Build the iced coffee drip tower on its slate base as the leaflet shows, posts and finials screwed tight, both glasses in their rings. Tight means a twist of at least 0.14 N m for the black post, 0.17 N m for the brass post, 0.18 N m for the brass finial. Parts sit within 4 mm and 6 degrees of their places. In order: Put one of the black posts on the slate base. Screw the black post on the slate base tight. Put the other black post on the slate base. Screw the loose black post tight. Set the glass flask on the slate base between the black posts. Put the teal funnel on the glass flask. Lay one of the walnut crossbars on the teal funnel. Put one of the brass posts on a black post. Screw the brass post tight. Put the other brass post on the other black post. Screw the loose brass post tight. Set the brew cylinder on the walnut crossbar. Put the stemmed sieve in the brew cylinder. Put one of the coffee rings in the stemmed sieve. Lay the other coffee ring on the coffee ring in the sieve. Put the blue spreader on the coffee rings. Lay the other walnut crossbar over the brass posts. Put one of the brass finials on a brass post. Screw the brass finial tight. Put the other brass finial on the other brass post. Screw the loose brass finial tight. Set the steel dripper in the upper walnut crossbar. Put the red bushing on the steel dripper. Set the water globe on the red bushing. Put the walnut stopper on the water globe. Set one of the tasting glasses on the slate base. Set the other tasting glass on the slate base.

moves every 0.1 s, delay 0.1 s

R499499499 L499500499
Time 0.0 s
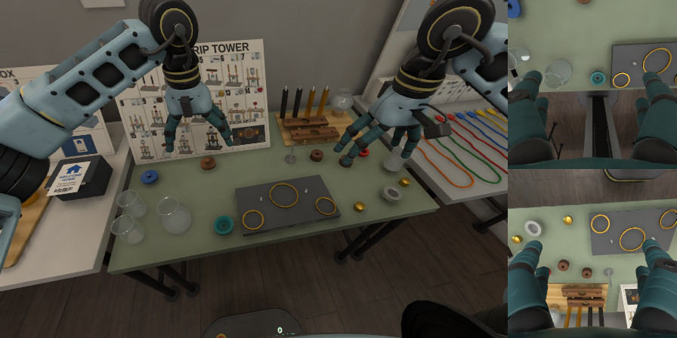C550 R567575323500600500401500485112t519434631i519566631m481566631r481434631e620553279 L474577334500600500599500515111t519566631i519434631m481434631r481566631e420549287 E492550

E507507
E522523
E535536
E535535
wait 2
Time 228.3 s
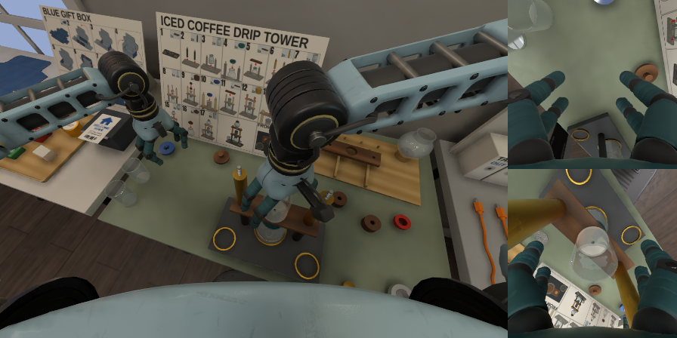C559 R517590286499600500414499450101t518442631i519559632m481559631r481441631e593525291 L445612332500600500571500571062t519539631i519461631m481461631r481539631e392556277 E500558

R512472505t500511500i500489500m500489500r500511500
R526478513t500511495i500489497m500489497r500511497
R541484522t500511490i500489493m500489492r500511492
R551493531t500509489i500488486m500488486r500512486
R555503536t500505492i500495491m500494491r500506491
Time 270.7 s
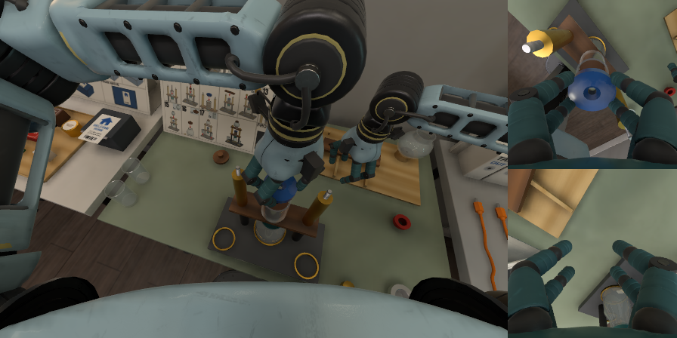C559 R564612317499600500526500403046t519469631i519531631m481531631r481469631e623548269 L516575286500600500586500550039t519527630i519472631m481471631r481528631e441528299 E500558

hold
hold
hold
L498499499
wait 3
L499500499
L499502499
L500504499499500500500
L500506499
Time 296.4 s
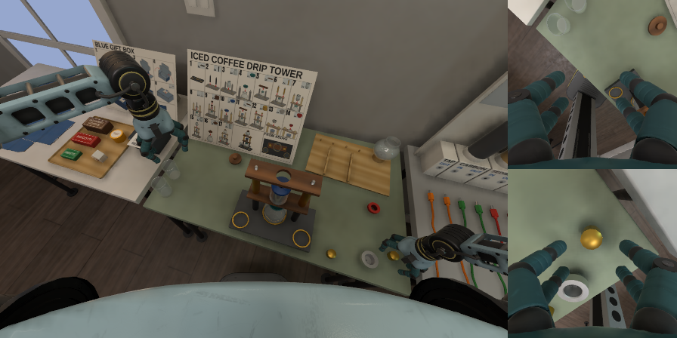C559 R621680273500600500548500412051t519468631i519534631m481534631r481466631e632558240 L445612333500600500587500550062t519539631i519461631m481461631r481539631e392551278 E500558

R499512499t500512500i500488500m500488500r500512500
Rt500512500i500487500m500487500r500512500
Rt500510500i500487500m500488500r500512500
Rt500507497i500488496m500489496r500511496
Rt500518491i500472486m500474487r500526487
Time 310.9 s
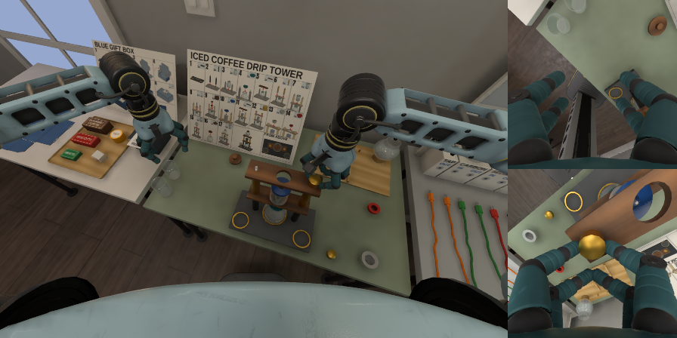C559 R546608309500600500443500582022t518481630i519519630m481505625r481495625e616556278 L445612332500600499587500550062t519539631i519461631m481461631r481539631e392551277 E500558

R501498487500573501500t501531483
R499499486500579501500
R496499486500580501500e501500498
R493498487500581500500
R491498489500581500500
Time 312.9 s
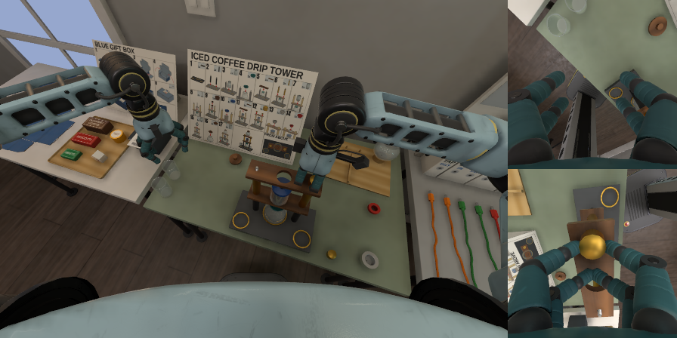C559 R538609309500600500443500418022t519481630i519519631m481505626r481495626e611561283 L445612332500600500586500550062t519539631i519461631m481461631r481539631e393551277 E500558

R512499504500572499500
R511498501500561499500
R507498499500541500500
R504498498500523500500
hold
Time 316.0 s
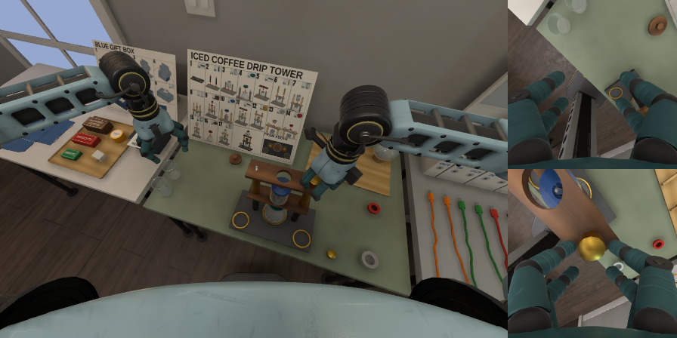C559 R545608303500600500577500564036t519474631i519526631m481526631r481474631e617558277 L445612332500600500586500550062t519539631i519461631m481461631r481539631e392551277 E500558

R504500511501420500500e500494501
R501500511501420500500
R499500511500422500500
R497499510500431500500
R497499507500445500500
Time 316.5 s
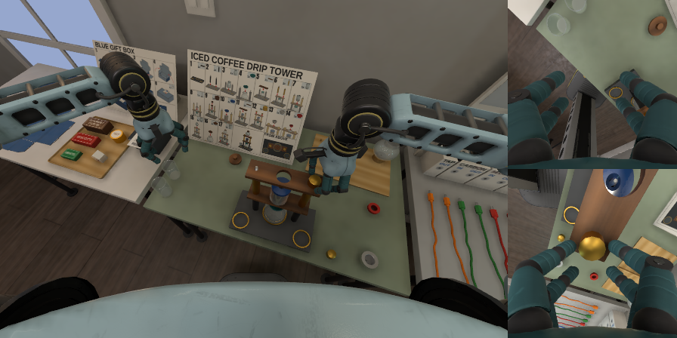C559 R547608308500600500468500595036t519474631i519526631m481526631r481474631e617557278 L445612332500600500587500550062t519539631i519461631m481461631r481539631e392551277 E500558

R497499504500465500500
hold
hold
hold
hold
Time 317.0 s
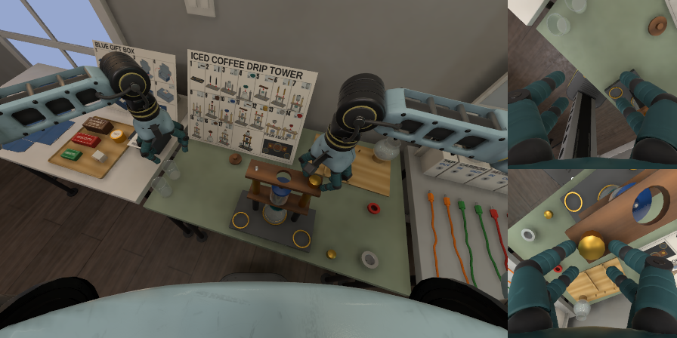C559 R546608310500600500433500574036t519474631i519526631m481526631r481474631e616557279 L445612332500600500587500550062t519539631i519461631m481461631r481539631e392551277 E500558

hold
R501500498t500512500i500488500m500489500r500512500
R501501498501500500500
Rt500504500i500497500m500497500r500503500
R501500498501502500500t500508496i500486495m500489496r500512495
R502501497500512500500t500520490i500468483m500473485r500527484
R503500496500526500500t500530483i500455469m500460472r500540471
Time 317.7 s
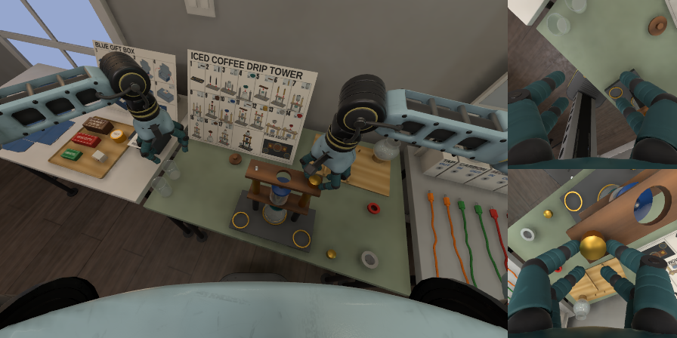C559 R546608309500600501434499575025t519480631i519521631m481515629r481486629e616557278 L445612332500600500587500550062t519539631i519461631m481461631r481539631e392551277 E500558

R504500493500545500500m500469477r500530477
R504499490500561500500t500531483i500454468m500471479r500528479
R502499487500572500500
R500499486500577500500e503498497
R498499487500579500500
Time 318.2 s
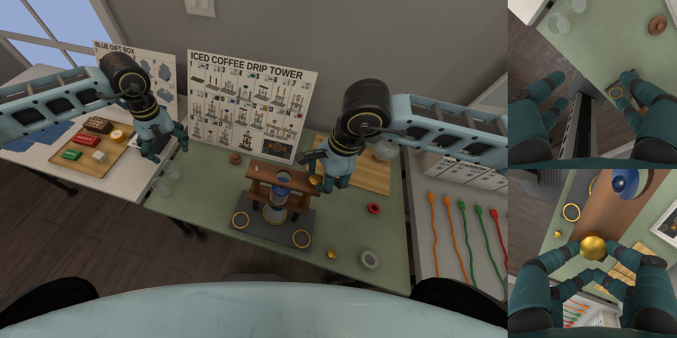C559 R547609306500600501498499600022t519482630i519520631m481505626r481496625e618557276 L445612332500600500586500550062t519539631i519461631m481461631r481539631e392551277 E500558

R495499488500579501500
R493499489500579501500
R491499491500578501500
R490499493500578501500
R489499496500579500500
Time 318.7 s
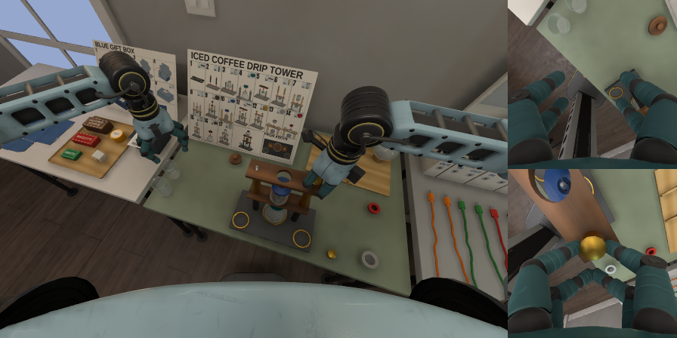C559 R545609302500600501588500548022t519482630i519520631m481505626r481496625e617558278 L445612332500600500587500550062t519539631i519461631m481461631r481539631e393551277 E500558

R488499499500579500500
R489499501500579500500e490502511
R490499504500579501500
R491499506501579501500
R493499508501579500500
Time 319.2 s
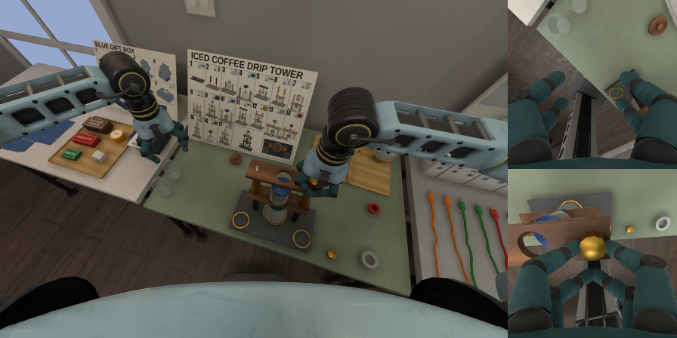C559 R540609302500600500583500444022t519482630i519520631m481505626r481496625e613560282 L445612332500600500586500550062t519539631i519461631m481461631r481539631e393551277 E500558

R495499509501579500500
R498499510500579500500
R500499511500579500500
R503499511500579500500
R506499510501579500500e500500500
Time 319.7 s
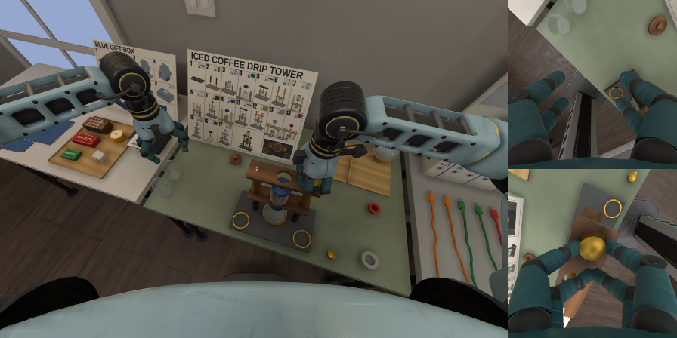C559 R538609307500600500488500401022t519482630i519520631m481505626r481496625e610562283 L445612332500600500586500550062t519539631i519461631m481461631r481539631e393551277 E500558

R508499509501579500500
R509499507501576500500
R509499504500566500500
R508499502500553500500
R506499500500533500500
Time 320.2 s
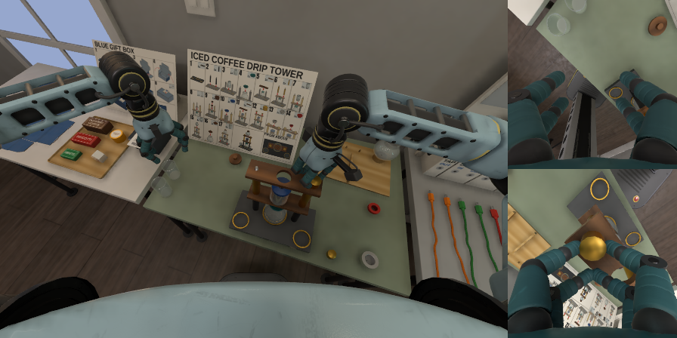C559 R541609310500600500409500459022t519482630i519520631m481505626r481496625e612562282 L445612332500600500587500550062t519539631i519461631m481461631r481539631e392551277 E500558

R503499499500517500500
hold
hold
hold
hold
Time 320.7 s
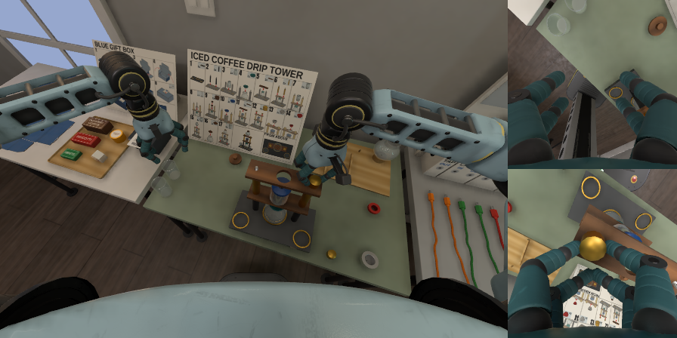C559 R542609311499600500402500479022t519482630i519520631m481505626r481496625e612562281 L445612332500600500587500550062t519539631i519461631m481461631r481539631e392551277 E500558

R500499499500499499500t500517494i500473488m500484491r500516491
R500499498500495499500t500501500i500501500m500499500r500499500
R498499498500485500500t500498500i500502500m500502500r500498500
R496499497500473500500t500496500i500504500m500504500r500496500
R493500495500454500500t500494500i500505500m500511502r500489502
R492500493500439500500t500493500i500505500m500514503r500486503
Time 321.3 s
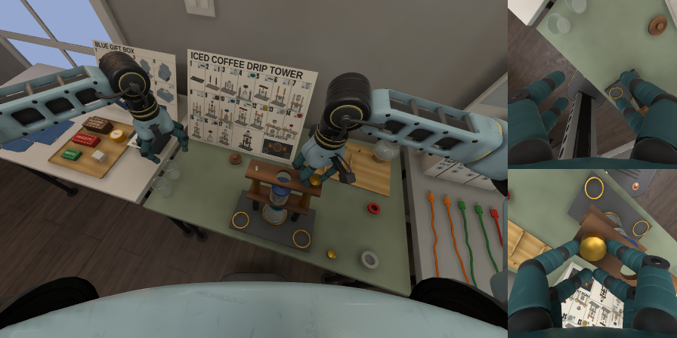C559 R540609310500600500411500455031t519477631i519524631m481510627r481490626e611562283 L445612332500600500587500550062t519539631i519461631m481461631r481539631e392551277 E500558

R492500491500428500500t500497501i500502500m500514504r500486504e497496504
R493499489500424500500t500499500m500510503r500490503e499494503
R496499488501422500500m500506502r500493502
R498499486500422500500m500504501
R501500487500422500500
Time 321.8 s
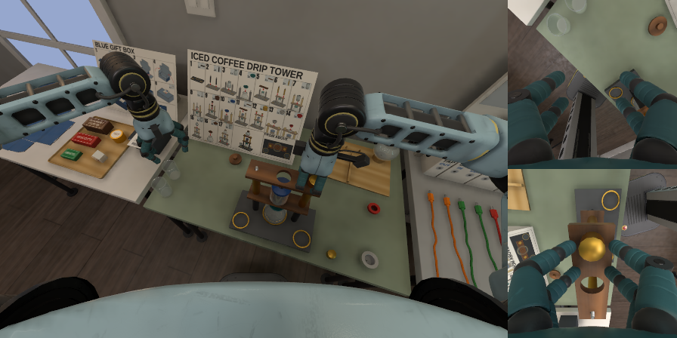C559 R538609306500600500492500400037t519474631i519527631m481524631r481475631e611561283 L445612332500600500587500550062t519539631i519461631m481461631r481539631e393551277 E500558

R503500487500422500500
R506500488500422500500
R508499489500422500500
R510499491500422500500
R512499494500422500500
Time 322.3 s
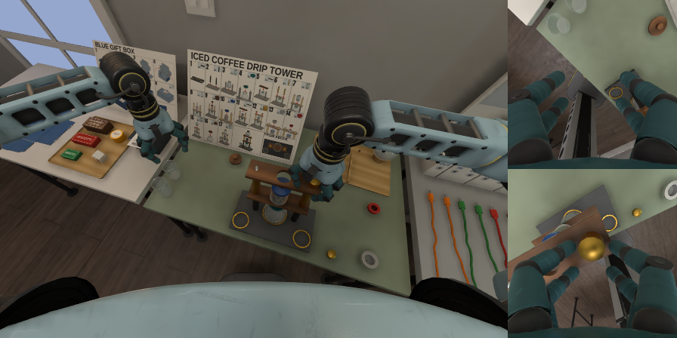C559 R540609302500600500585500447037t519474631i519526631m481525631r481475631e613560281 L445612332500600500587500550062t519539631i519461631m481461631r481539631e392551277 E500558

R513500497500422500500e510493490
R513500499500422500500
R512500501500422500500
R511499504500422500500
R510499506500422500500
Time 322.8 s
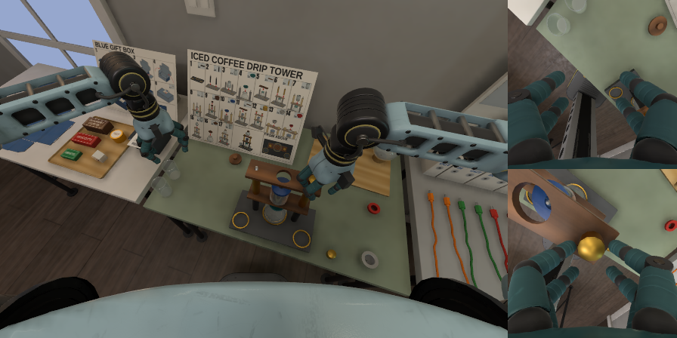C559 R545609302500600500587500550037t519474631i519526631m481526631r481475631e617558277 L445612332500600500586500550062t519539631i519461631m481461631r481539631e392551277 E500558

R509499508500422500500
R506500510500422500500
R504500511500422500500e499496502
R501500511501422500500
R499499511501424500500
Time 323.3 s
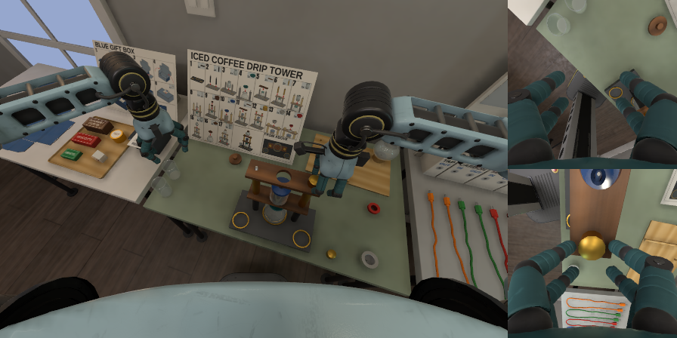C559 R547609306500600500507500600037t519474631i519526631m481526631r481475631e618558276 L445612332500600500587500550062t519539631i519461631m481461631r481539631e392551277 E500558

R497499509501434500500
R496499507500447500500
R497500503500467500500
R499500501500483500500
hold
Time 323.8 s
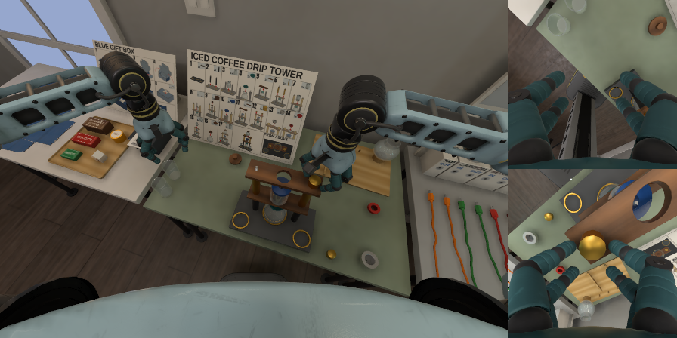C559 R546609309500600500435500576037t519474631i519526631m481526631r481475631e616557278 L445612332500600500587500550062t519539631i519461631m481461631r481539631e392551277 E500558

hold
hold
hold
R499499499t500511500i500488500m500489500r500511500
R499498499500500499500
Rt500508500i500492500m500492500r500507500
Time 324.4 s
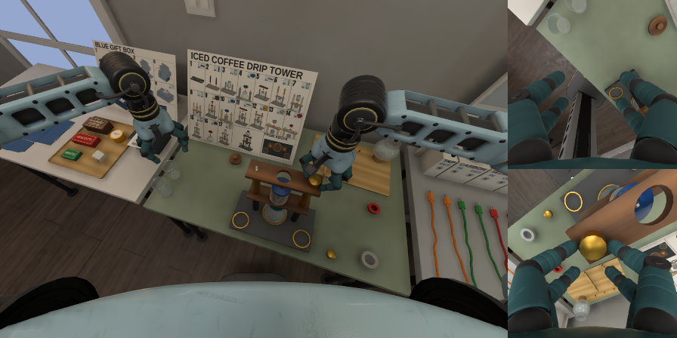C559 R546609309500600500433500574026t519480631i519521632m481519631r481481631e616557278 L445612332500600500586500550062t519539631i519461631m481461631r481539631e392551277 E500558

R500499498500502499500t500506497i500487495m500489495r500510496
R501500497500513500500t500519491i500469484m500474485r500525486
R502499495500527500500t500529483i500456469m500462472r500538473
R504499492501547500500m500470477r500531477
R503498489501563500500t500532482i500455468m500471478r500529478
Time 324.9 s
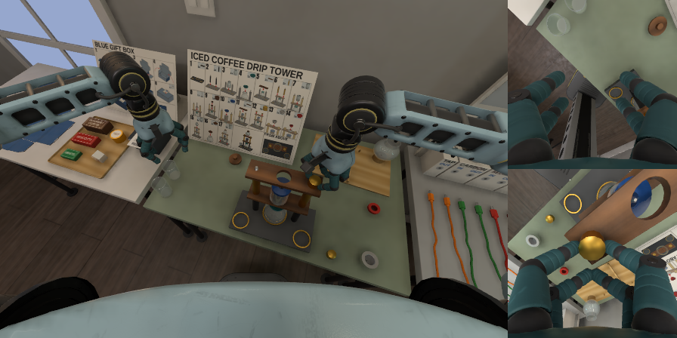C559 R547609308500600500452500588022t518481630i519519631m481504625r481495625e616557278 L445612332500600499587500550062t519539631i519461631m481461631r481539631e392551277 E500558

R502498487500574500500t500532483e503499496
R499498486500579501500e502498497
R497498486500580501500
R494498487500580500500
R492498489500580500500
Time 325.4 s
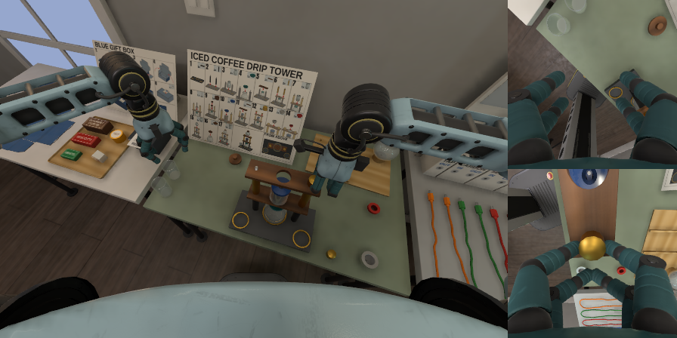C559 R546609304501600501553499585022t518481630i519519631m481504625r481495626e618557276 L445612332500600500587500550062t519539631i519461631m481461631r481539631e392551277 E500558

R490498491500580500500
R488499494501581501500
R487499496501581501500e492502509
R487498499501581501500
R488498502500580500500
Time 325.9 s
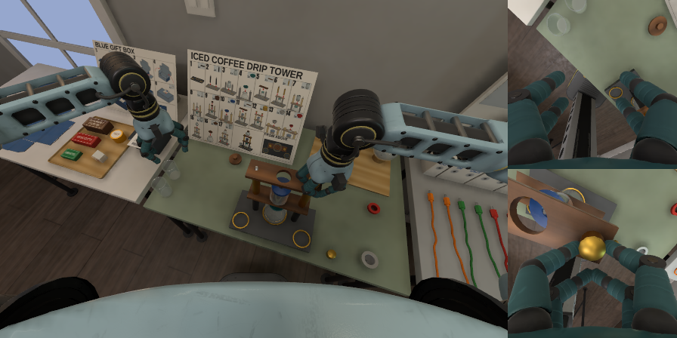C559 R542609302500600500599500489022t518481630i519519631m481504625r481495626e615559280 L445612332500600500587500550062t519539631i519461631m481461631r481539631e392551277 E500558

R489498505500580500500
R490498507501578500500
R493498507501568500500
R496498506501555500500
R498498504501535500500
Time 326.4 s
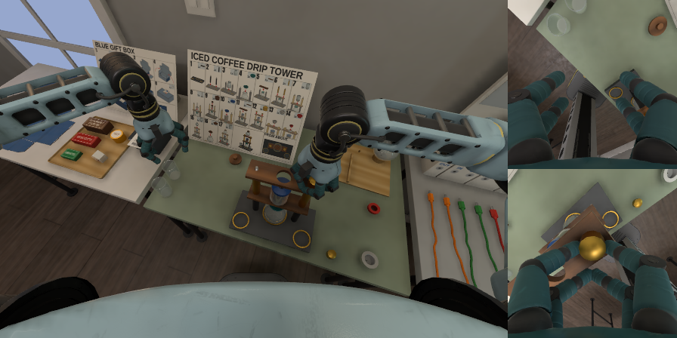C559 R538609304500600500544499410022t518481630i519519631m481504625r481495626e611561283 L445612332500600500587500550062t519539631i519461631m481461631r481539631e392551277 E500558

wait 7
R500497498
hold
hold
R500497500501507500500
R500497501501513500500
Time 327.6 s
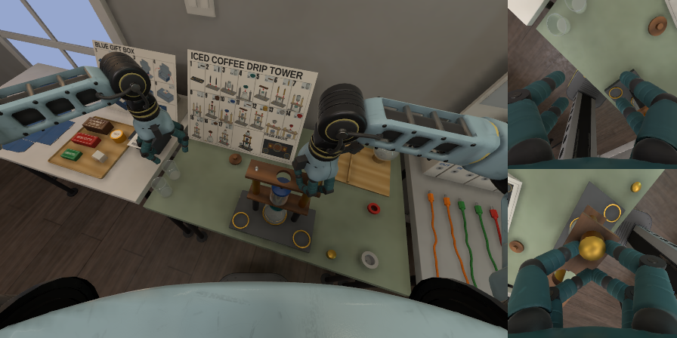C559 R538609304500600500529500404022t518481630i519519631m481504625r481495626e611561283 L445612332500600499587500550062t519539631i519461631m481461631r481539631e392551277 E500558

R500497502501519500500
R500497502500520500500
R500497502500521500500
R500497502500521499500e498497503
R500497502501521499500
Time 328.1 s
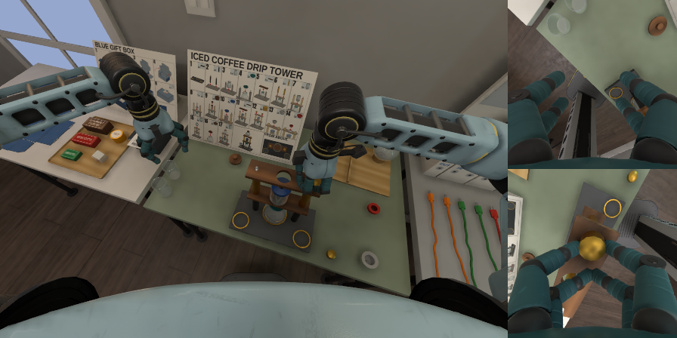C559 R538609306500600500505500400022t518481630i519519631m481504625r481495626e610562283 L445612332500600500586500550062t519539631i519461631m481461631r481539631e392551277 E500558

R501497502501521499500
R501496502501521500500
R501496502501520500500
R500499498500497500500
hold
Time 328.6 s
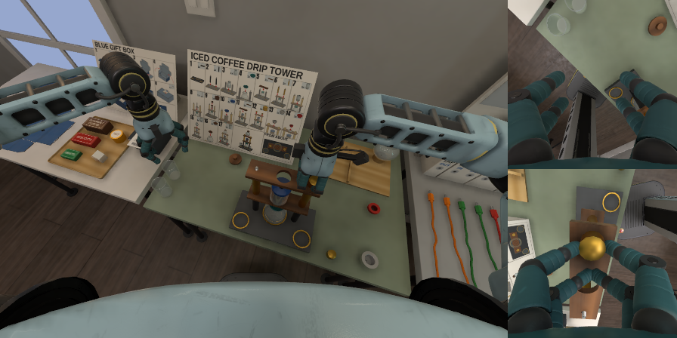C559 R538609307500600500477500403022t518481630i519519631m481504625r481495626e610561283 L445612332500600500587500550062t519539631i519461631m481461631r481539631e392551277 E500558

Rt501531484i499454467
hold
hold
R501499499500506500500
R501499500500511500500
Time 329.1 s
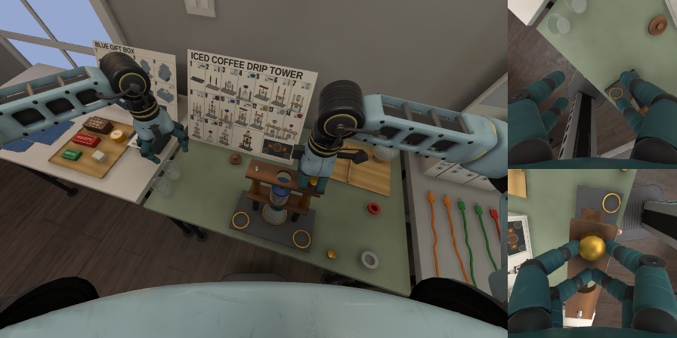C559 R538609307500600500487500401022t519481630i519519631m481504625r481495626e610561284 L445612332500600500587500550062t519539631i519461631m481461631r481539631e392551277 E500558

R501499500500511500500
hold
hold
hold
hold
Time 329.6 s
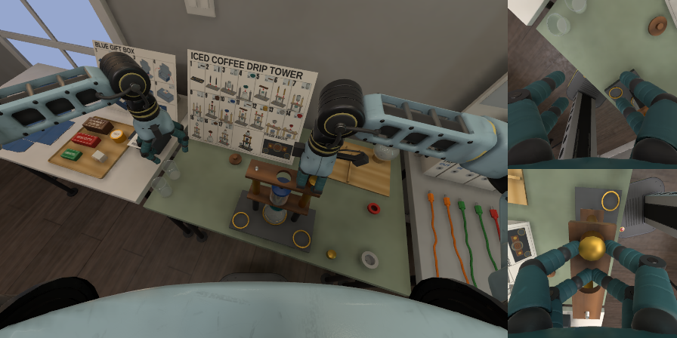C559 R538609307500600499478499403022t518481630i519519631m481504625r481495626e610562284 L445612332500600500587500550062t519539631i519461631m481461631r481539631e393551277 E500558

hold
hold
R501500499
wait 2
Rt500524489i499463478m500478485r500523485
Rt500509497i500486495m500492496r500508496
Rt500499500i500501500m500501500r500499500
Rt500497500i500503500m500503500r500497500
R500500498t500495500i500504500m500505500r500496500
Rt501490501i500509500m500516503r500485503
Rt501490501m500518504r500483504
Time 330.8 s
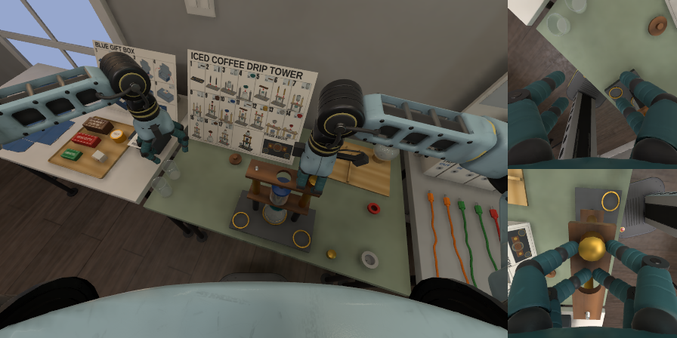C559 R538609307500600500477499403034t518475630i519524631m481511626r481489627e610562284 L445612332500600500587500550062t519539631i519461631m481461631r481539631e392551277 E500558

Rt500496501i500505500m500517504r500484504
Rr500490502
Rt500502500m500506502r500494501
hold
Rm500502501
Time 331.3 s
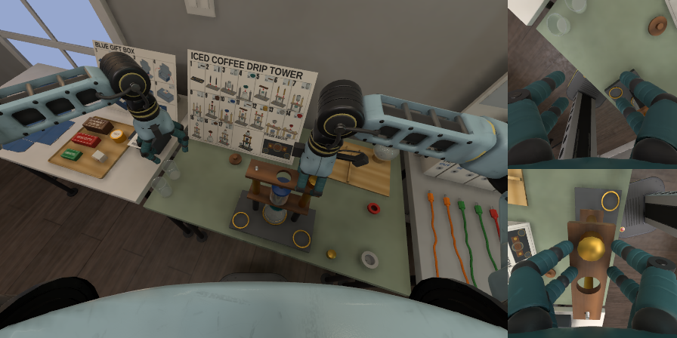C559 R538609307500600500477499403042t519471631i519529631m481529631r481472631e610562284 L445612332500600500587500550062t519539631i519461631m481461631r481539631e392551277 E500558

hold
Rm500501500
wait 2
R501488499t500488500i500512500m500512500r500487500
R502477499501499500500t500486500i500514500m500514500r500485500
R508471496501494500500m500513500
R516473493500487500500r500493500
R532481487500477500500
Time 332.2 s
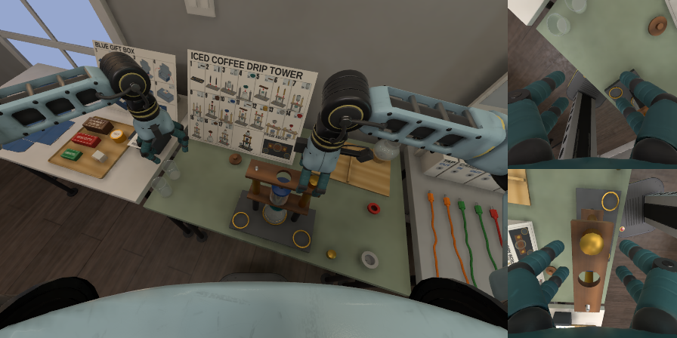C559 R539603307500600500480500402068t519458631i519541631m481541631r481459631e612559283 L445612332500600500587500550062t519539631i519461631m481461631r481539631e393551277 E500558

R547491483500468499500
R557507480500461499500
R559522480500456499500
R556540482499453500500
R549554484499452500500
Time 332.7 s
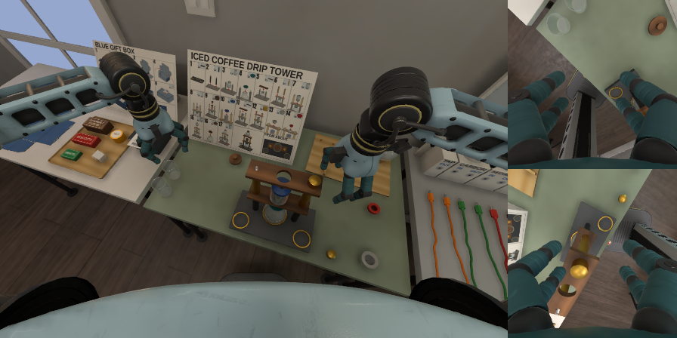C559 R558604301500600501527501404070t519457631i519543631m481543631r481457631e626556262 L445612332500600500587500550062t519539631i519461631m481461631r481539631e392551277 E500558

R540566484500453499500
R531573482500455499500
R522577477501458499500
R515578472501461500500
R509578467501464500500
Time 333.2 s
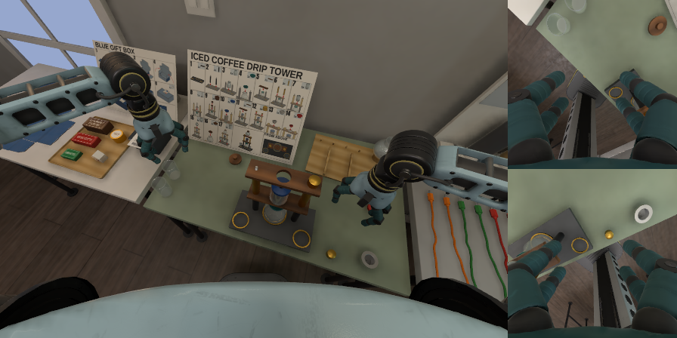C559 R571628295500600499575500434070t519457631i519543631m481543631r481457631e630557250 L445612333500600500587500550062t519539631i519461631m481461631r481539631e392551277 E500558

R504577463501466500500
R499575460501469500500
R497571459501471500500e494522508
R495564461500474500500e492524510
R495555466500476500500
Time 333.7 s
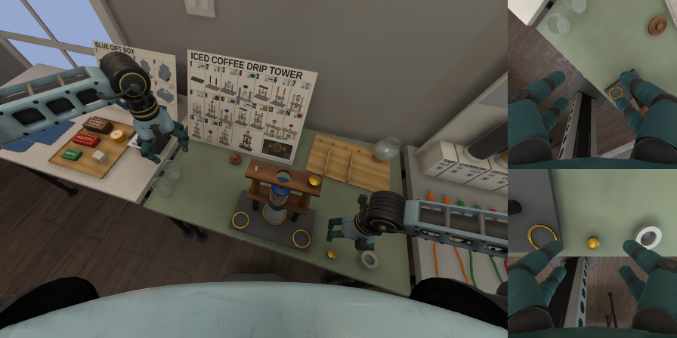C559 R573662280500600500598500478070t519457631i519543631m481543631r481457631e629566249 L445612333500600500587500550062t519539631i519461631m481461631r481539631e392551278 E500558

R497543474500480500500
R498532481501484500500
R500519489
hold
hold
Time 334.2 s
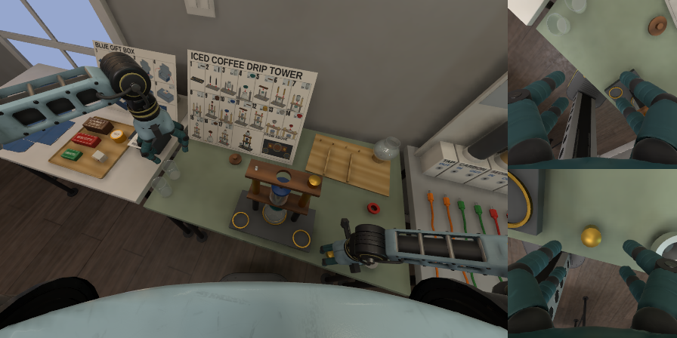C559 R572677271500600500600500502070t519457631i519543631m481543631r481457631e627572251 L445612333500600500587500550062t519539631i519461631m481461631r481539631e392551278 E500558

hold
hold
hold
hold
R499500500
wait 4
R499511499499499500500t500512500i500488500m500489500r500512500
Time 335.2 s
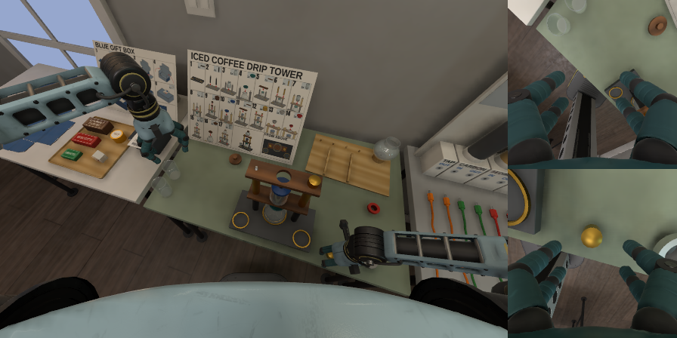C559 R572677271500600500600500502070t519457631i519543631m481543631r481457631e627573251 L445612333500600500587500550062t519539631i519461631m481461631r481539631e392551277 E500558

R499522499499499501500
R499525499t500512500i500488500m500489500r500512500
R500521499t500512500i500488500m500488500r500512500
R500512499t500512500i500488500m500488500r500512500
Rt500512500i500488500m500487500r500512500
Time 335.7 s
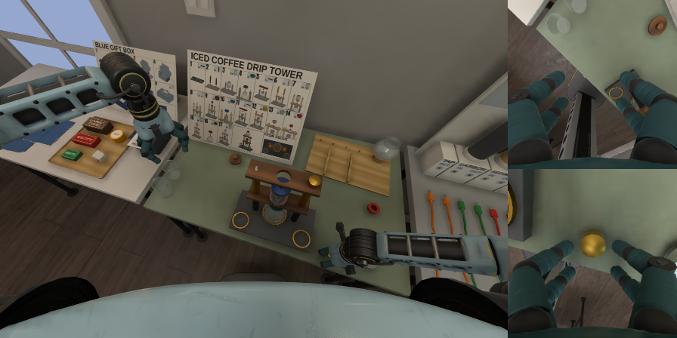C559 R572685271500600499600500503039t519473631i519528631m481530632r481472631e625577253 L445612333500600500587500550062t519539631i519461631m481461631r481539631e392551277 E500558

Rt500508500i500488500m500487500r500512500
Rt500501500i500498500m500494500r500505500
Rt500499499i500500499m500494499r500505500
Rt500509497i500487496m500490496r500509497
Rt500522491i500468485m500473486r500527486
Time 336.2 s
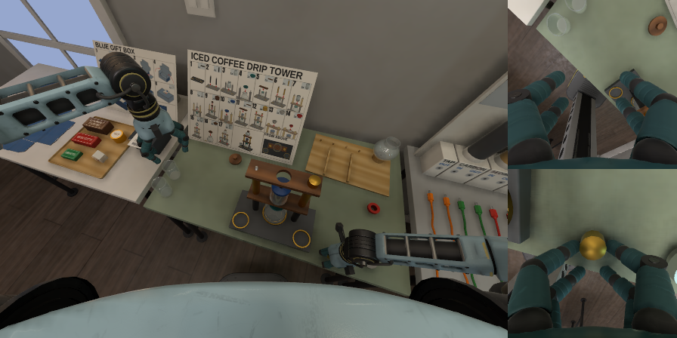C559 R572685271499600499600501503028t519479631i519523632m481516631r481484631e624577253 L445612333500600500587500550062t519539631i519461631m481461631r481539631e392551278 E500558

Rt500532484i500455472m500462473r500538473
R500497499t500533481i500453467m500466473r500534473
R500493500m500470476r500530476
R500486502500498500500t500531482i500452466
R500477505500494500500t500531483
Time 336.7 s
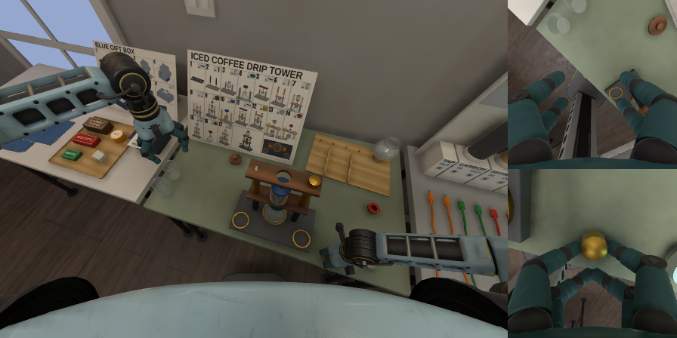C559 R572684271500600499600501503022t519483630i519521631m481504626r481495626e625576253 L445612333500600500587500550062t519539631i519461631m481461631r481539631e392551277 E500558

R500463512500488500500
R500449521500483500500
R500437531500479500500
R499430539500477500500
R498426543500475500500
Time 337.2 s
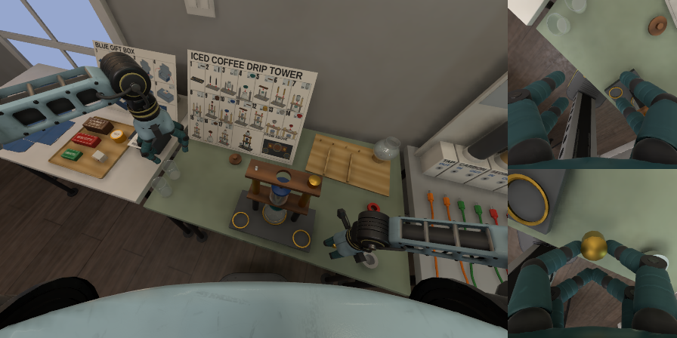C559 R572664281500600499597500525022t519483630i519521631m481504626r481495626e628567251 L445612333500600500587500550062t519539631i519461631m481461631r481539631e392551278 E500558

R497424546500474500500
R495424547500473500500
R494424548500472500500
R490425549500469500500e495486525
R487426549500465500500
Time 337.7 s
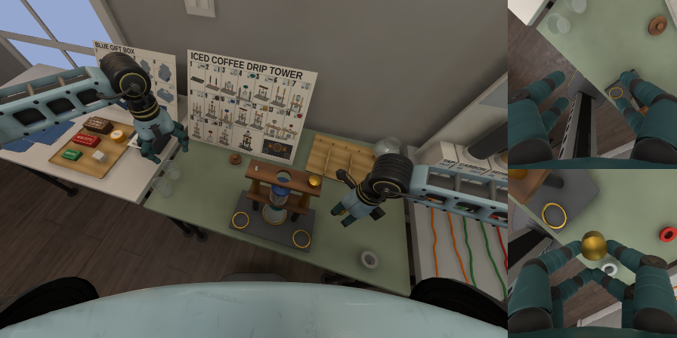C559 R570634299500600500581500559022t519483630i519521631m481504626r481495626e629559254 L445612333500600500587500550062t519539631i519461631m481461631r481539631e392551277 E500558

R480428547500460500500
R471431544499454500500
R460438539500448501500
R448448533500443501500
R436461524500442501500
